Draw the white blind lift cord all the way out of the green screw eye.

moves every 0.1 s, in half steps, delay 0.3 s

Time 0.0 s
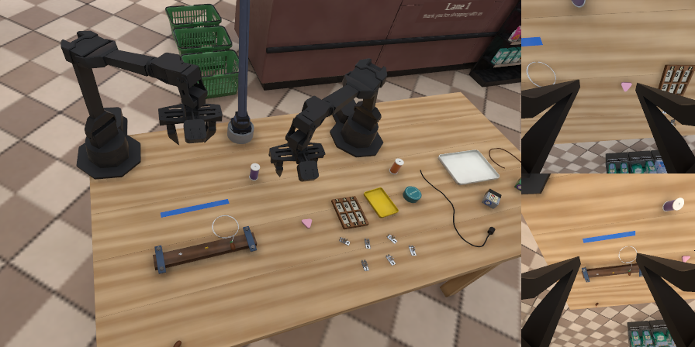C550 R476672418499600500598501521066 L547698419501600501598499521066

R498488501498500497500 L500478500495500504500
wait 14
R504492495498500497474
R509498488
R518510477
R530522463
R542534446
R554544432498498497500
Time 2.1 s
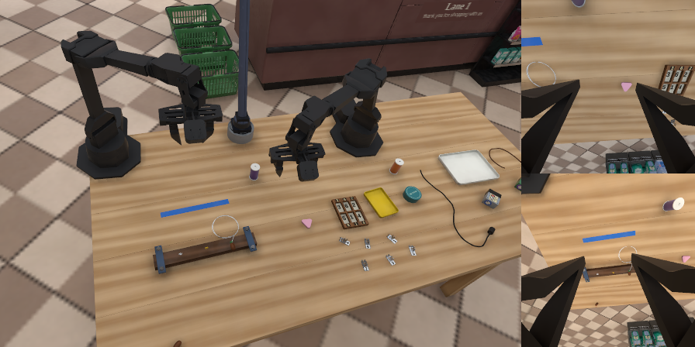C550 R477672417499600500598501522046 L547698419501600501598499521066

R560556420
R564566412498496497500
R568576407498496497500
R568584404498494497500
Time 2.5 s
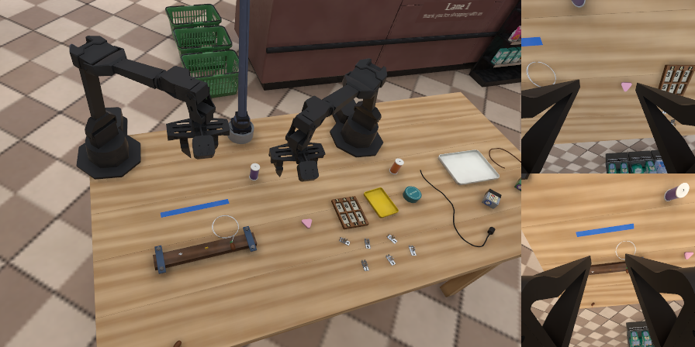C550 R483680409499600500597501523040 L547698419501600501598499521066

R570590403498494497500
R569594406496492495500
R567594410496492495500
R565594417496490495500
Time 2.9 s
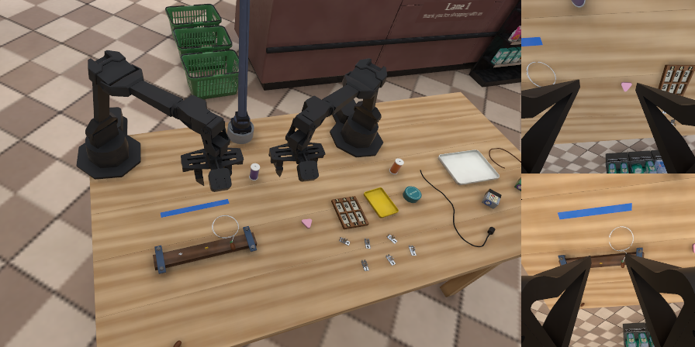C550 R494693395499600500597501526040 L547698419501600501598499521066

R558590424
R551586435498494497500
R539576448
R530564463
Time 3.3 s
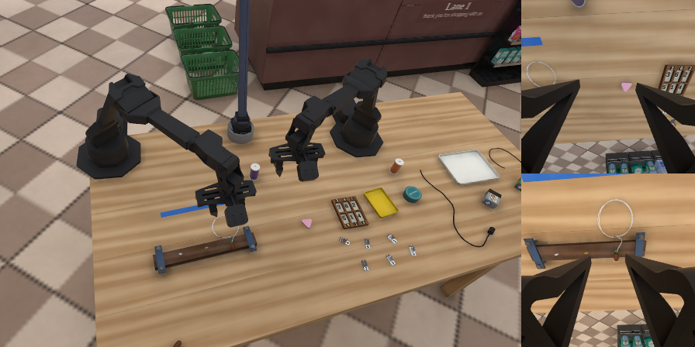C550 R503710383500600500595500531040 L547698419501600501598499521066

R520546477496498495500
R515526486
R510510493
hold
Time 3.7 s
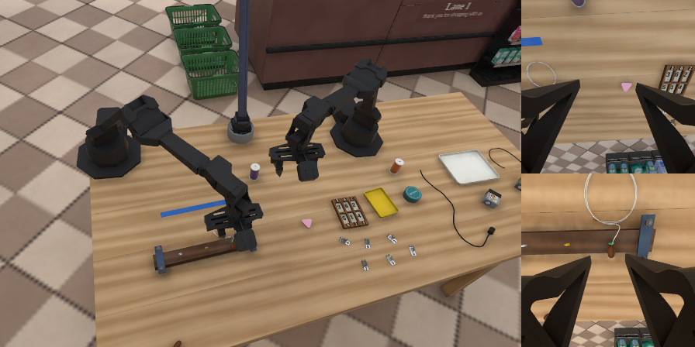C550 R508723377499600500595501532040 L547698419501600501598499521066

hold
hold
R502500496499500498497
R502506496499502498500
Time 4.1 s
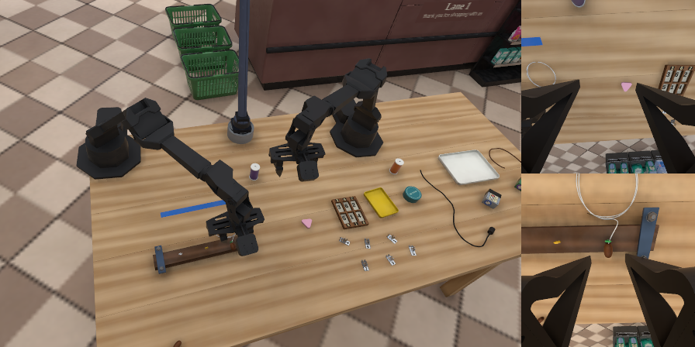C550 R509725376501600499595500532040 L547698419501600501598499521066

R504518492499506498493
R504528489499508498493
R503534490499508498500
R502532493
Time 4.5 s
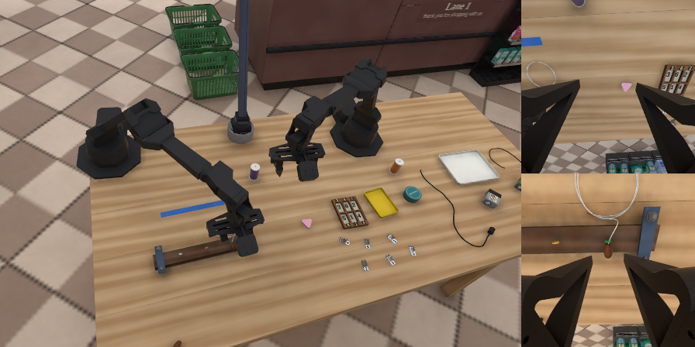C550 R509726376501600499595499532032 L547698419501600501598499521066

R501526494
R499518496
hold
R499502496500502500497
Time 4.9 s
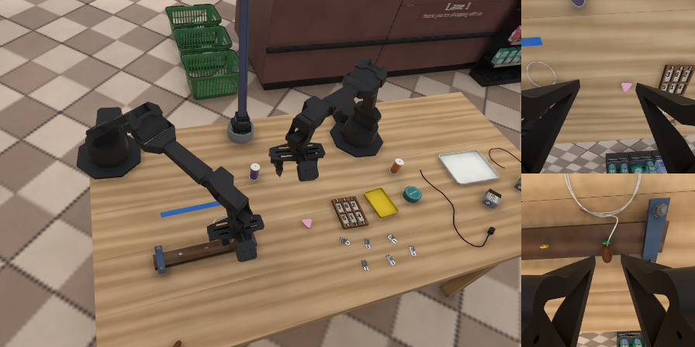C550 R510732375501600499596499529030 L547698419501600501598499521066

R499498496500502500497
R499494496499502498473
R501490494
R501488494
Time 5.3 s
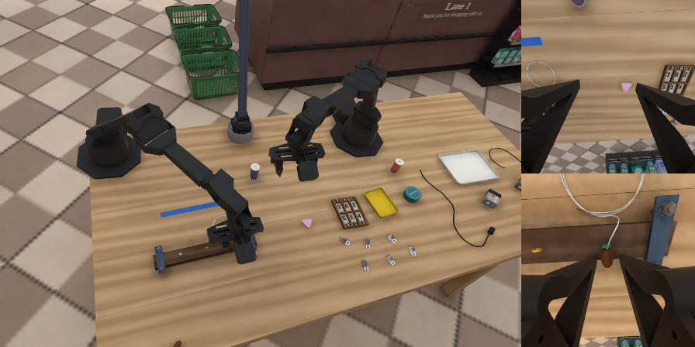C550 R509734375500600500596500529027 L547698419501600501598499521066

hold
hold
hold
R504476492498496497500
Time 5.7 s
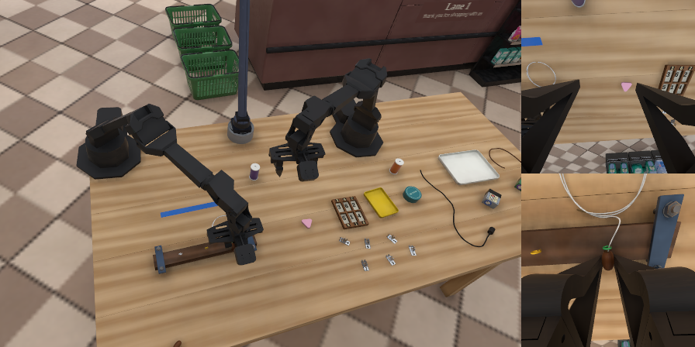C550 R509735375500600500596500529012 L547698419501600501598499521066

R508464487495492496500
R510446477488490494500
R510428467481494492500
R507402462473494488500
R505370459464492482500
R503332460455488476500
R500310467450486473500
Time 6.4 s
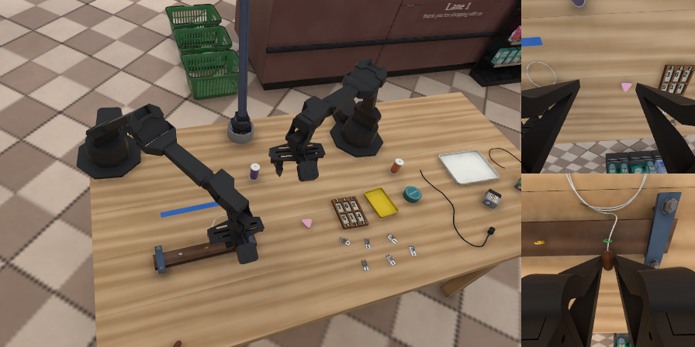C550 R510732373500600496595501533012 L547698419501600501598499521066

R498306474448482471500
R500310480448480471500
R498312484450478470500
R496316491453476470500
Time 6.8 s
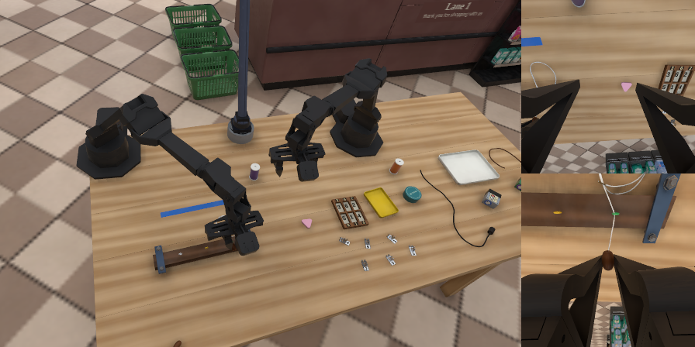C550 R509717367508597478593501538012 L547698419501600501598499521066

R491318494454476469500
R486320498453476467500
R483320498455476466500
R479320496455476466500
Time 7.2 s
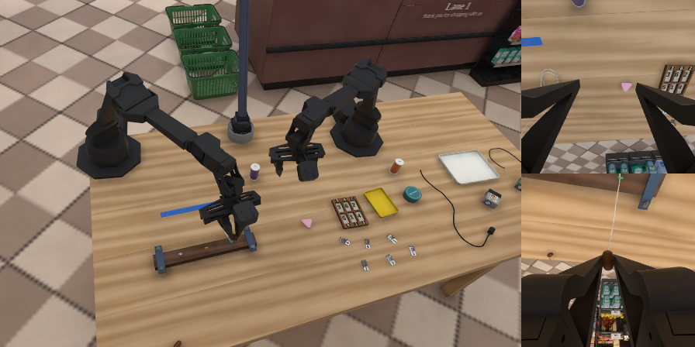C550 R509697364522588459588501548012 L547698419501600501598499521066

R475318496456478465500
R474316499457478462500
R475316504458480461500
R475316504459480458500
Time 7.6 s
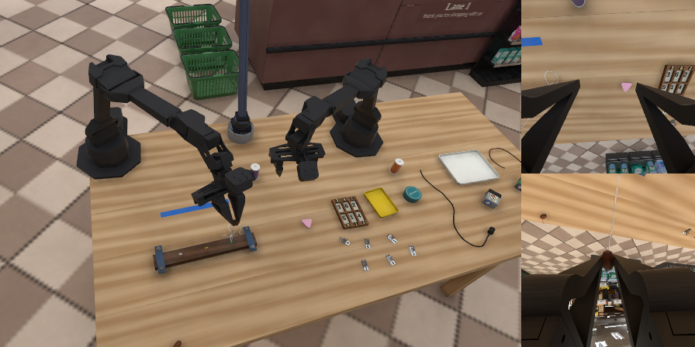C550 R508677363540574446580501560012 L547698419501600501598499521066

R475316506459484458500
R474314509459486455500
R473312510459490455500
R473310510459492455500
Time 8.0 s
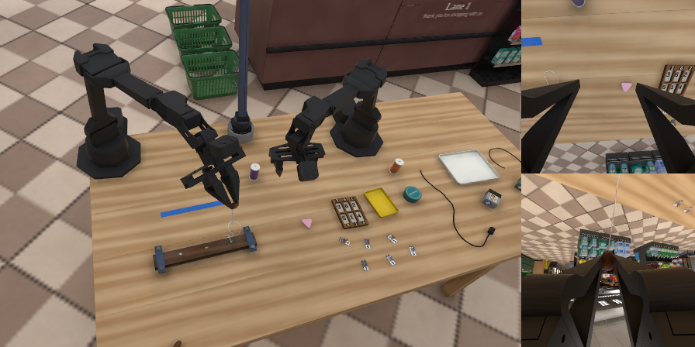C550 R507656362557555440572500569012 L547698419501600501598499521066

R472308509459496455500
R471298512457498452500
R469294518457500452500
R467292522456502451500
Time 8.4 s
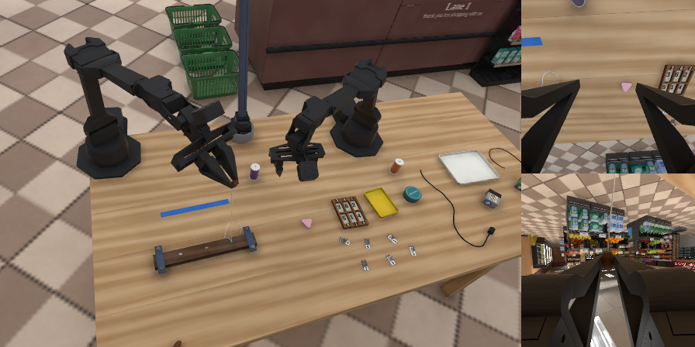C550 R506636362569532436568500573012 L547698419501600501598499521066

R465292524457502452500
R466294521457502452500
R472306513458502454500
R482332499462502459500
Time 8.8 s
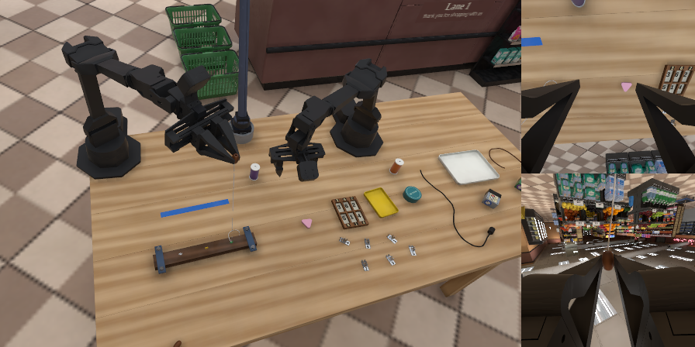C550 R505614361573505432568500574012 L547698419501600501598499521066

R496372475469504466500
R505404459475504474500
R509450448484506482500
R509492446491506492500
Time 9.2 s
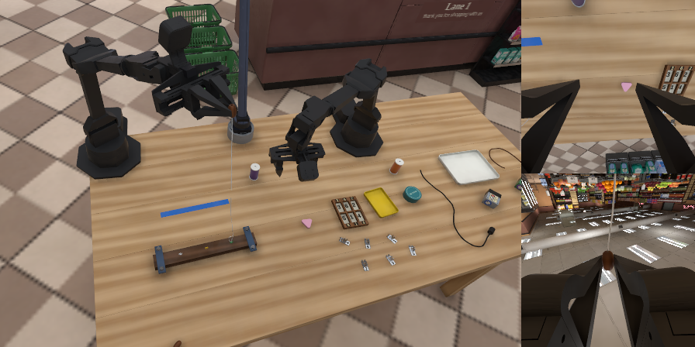C550 R503587362571475434568500573012 L547698419501600501598499521066

R507522455502506503500
R503534468510504510500
R498536481514502515500
R496534491516502515500
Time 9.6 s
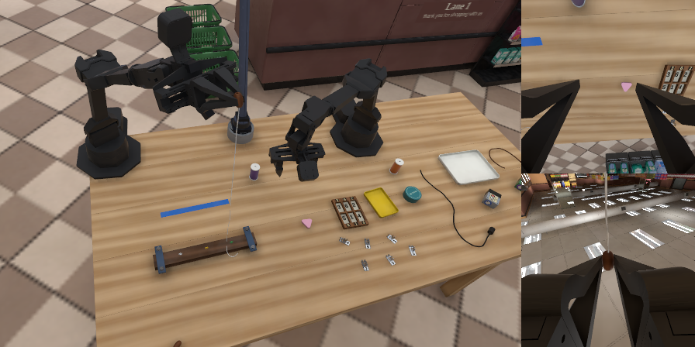C550 R505582354567466434570500571012 L547698419501600501598499521066

R495528496512502513500
R494520499509500508500
R492506503504500505500
R490492507
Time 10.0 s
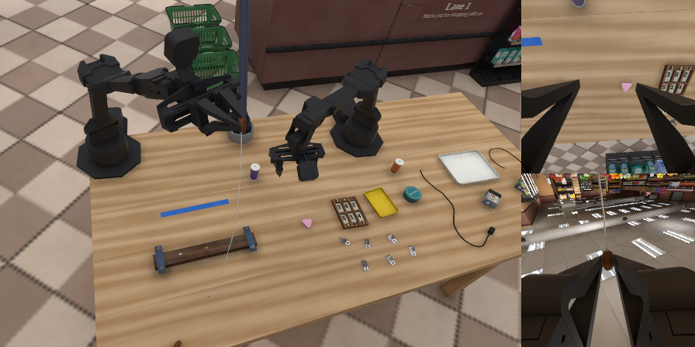C550 R507590351569477431571500571012 L547698419501600501598499521066

hold
hold
hold
hold
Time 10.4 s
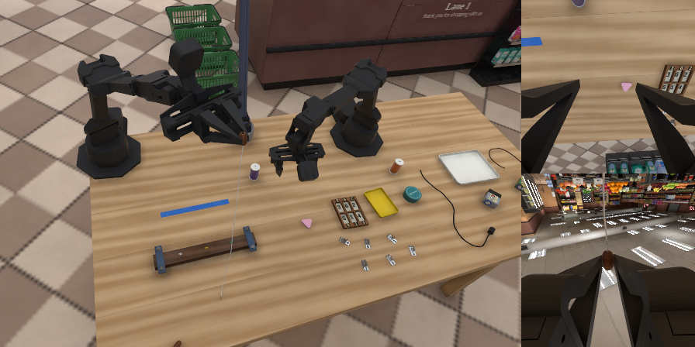C550 R508594350570483430571500571012 L547698419501600501598499521066

hold
R488486507499502498500
R489496506500502500500
R494514502504500502500
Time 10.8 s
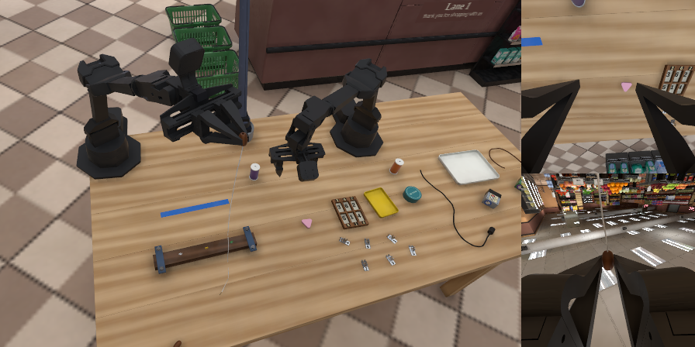C550 R508594350570483430571500571012 L547698419501600501598499521066

R500530500506500505500
R502548496510500510500
R504564495512500513500
R507584492518500517500
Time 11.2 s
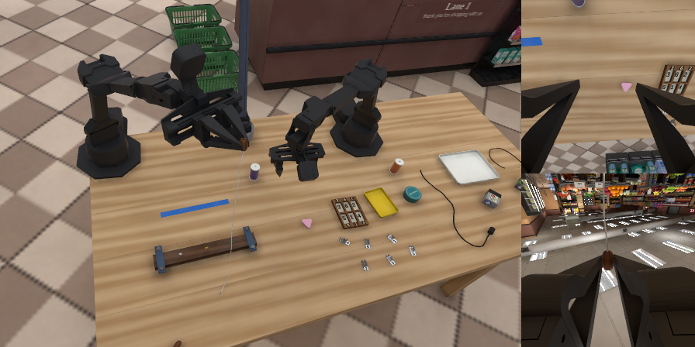C550 R509599348570486430571500570012 L547698419501600501598499521066

R510600490520500520500
R513612490521498522500
R517624492522498523500
R518634491524496525500
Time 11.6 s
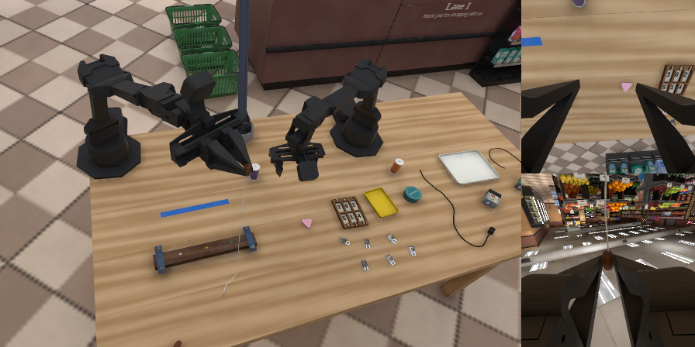C550 R511613345570499429571500570012 L547698419501600501598499521066

R520642490526496525500
R520644493526494525500
R519644496526494525500
R517644500525494526500
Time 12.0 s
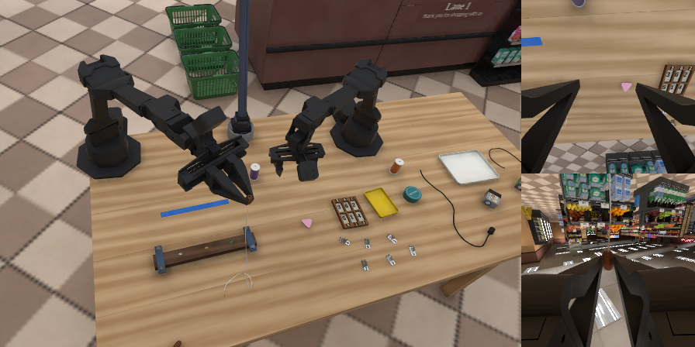C550 R514633344570517431570500571012 L547698419501600501598499521066

R516646501525494526500
R515646504525494526500
R520648507525492526500
R525648514523490528500
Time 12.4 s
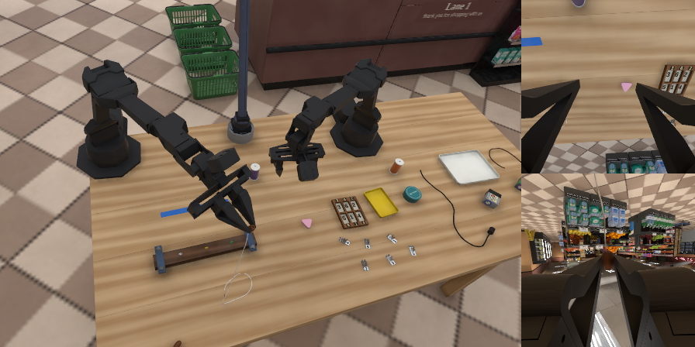C550 R517656343568537437568500573012 L547698419501600501598499521066

R530648520523490528500
R531648524523488528500
R530644527523488528500
R530636527520488527500
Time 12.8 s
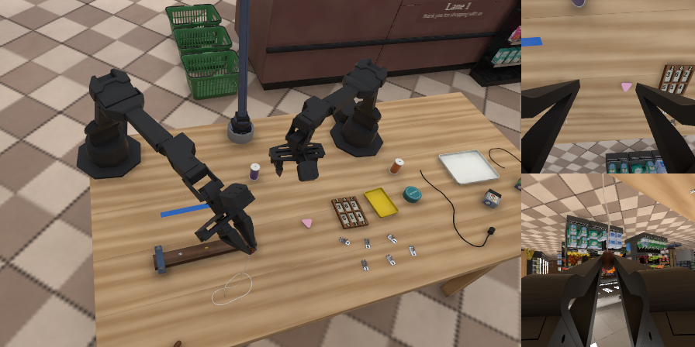C550 R520680343563555445565500576012 L547698419501600501598499521066

R533628528519488526500
R538622527518486527500
R539614526516484525500
R536602525515486524500
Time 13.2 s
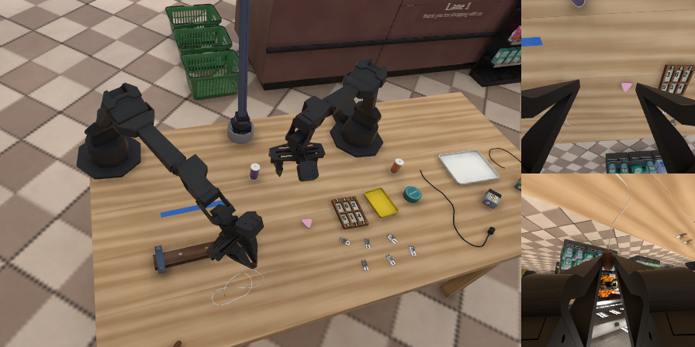C550 R523706347556572458561500579012 L547698419501600501598499521066

R532588523513488520500
R527568522509490516500
R523550518506492511500
R517530512503492508500
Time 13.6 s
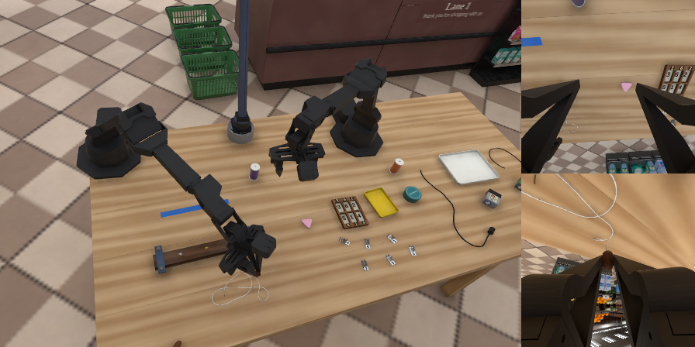C550 R528726351546583470555500583012 L547698419501600501598499521066

R514516505501494504524
R510502503
R507492500
hold
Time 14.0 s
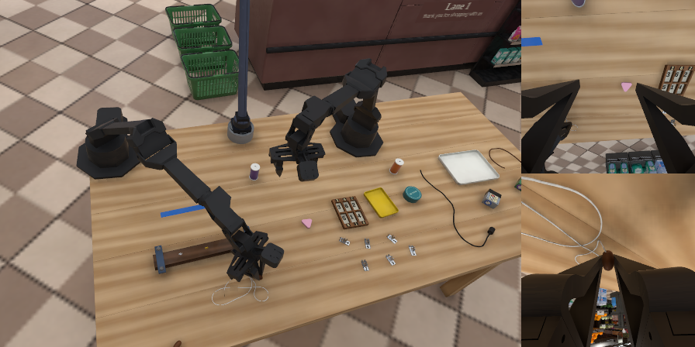C550 R530737354541588476552499586012 L547698419501600501598499521066

hold
hold
hold
hold
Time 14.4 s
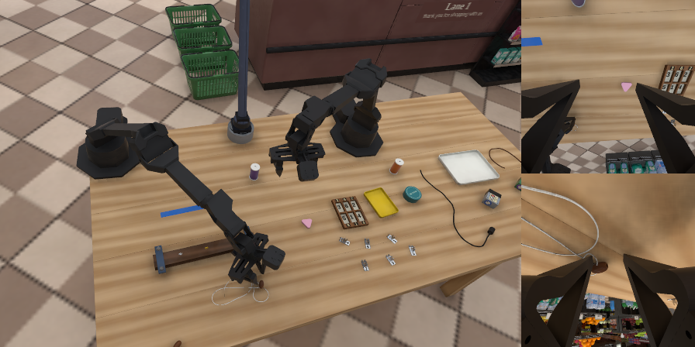C550 R530739354540589477551500586036 L547698419501600501598499521066

hold
R504476499498500497508
R500466503498500497519
R490444507
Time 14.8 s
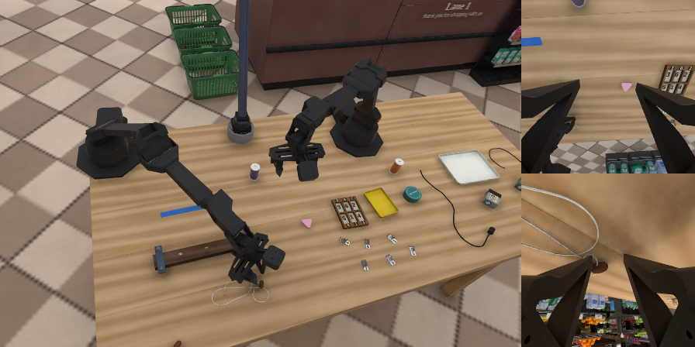C550 R530739354540589477551500586036 L547698419501600501598499521066

R483420520498498497515
R473386530
R467350532
R467320532
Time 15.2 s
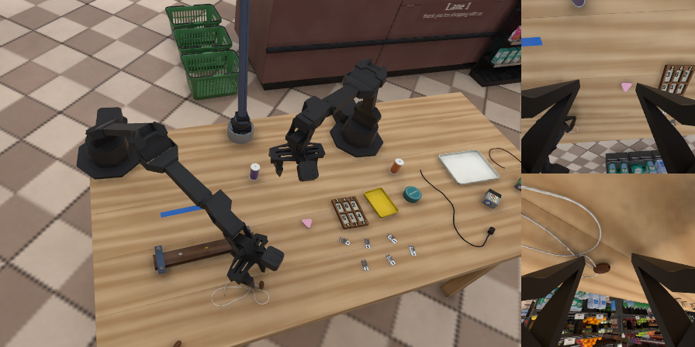C550 R529739354539589477552499585059 L547698419501600501598499521066

R468312531
R473326530
R478344527
R484370522
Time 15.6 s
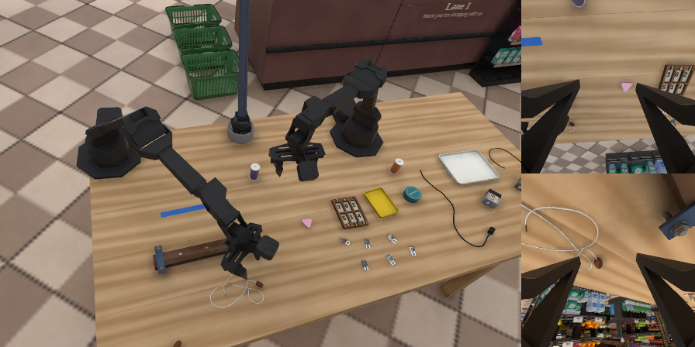C550 R523728360537590479551499586066 L547698419501600501598499521066

R489392516
R494412512
hold
hold
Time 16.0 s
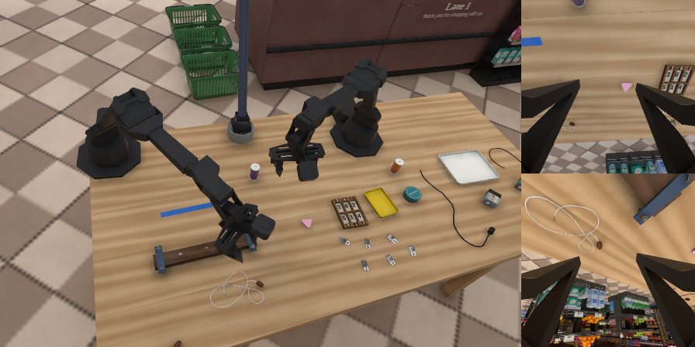C550 R519713363538590479551499586066 L547698419501600501598499521066

hold
hold
hold
hold
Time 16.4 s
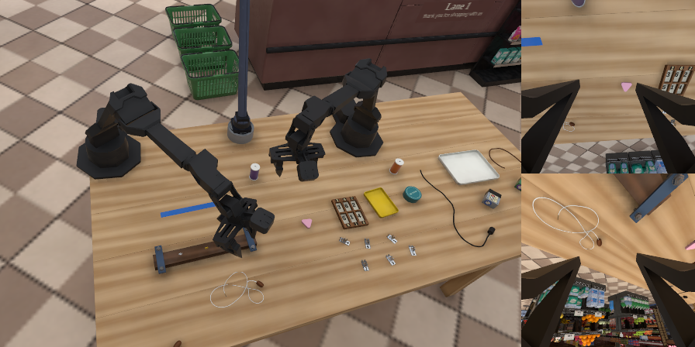C550 R519711364538590479551499586066 L547698419501600501598499521066

hold
hold
hold
hold
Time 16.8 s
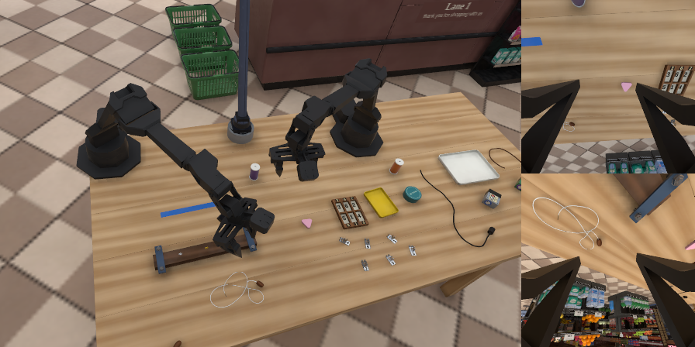C550 R519711364538590479551499586066 L547698419501600501598499521066

hold
hold
hold
hold
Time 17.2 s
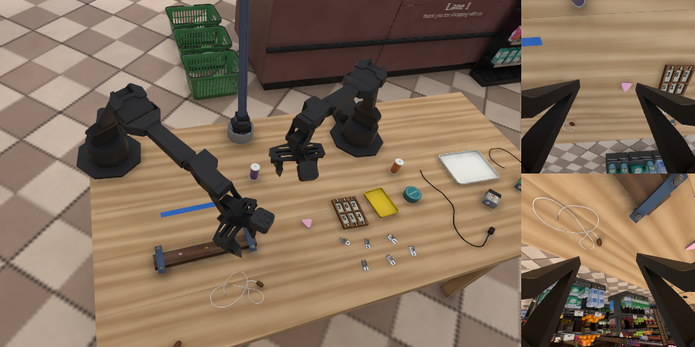C550 R519711364538590479551499586066 L547698419501600501598499521066

done
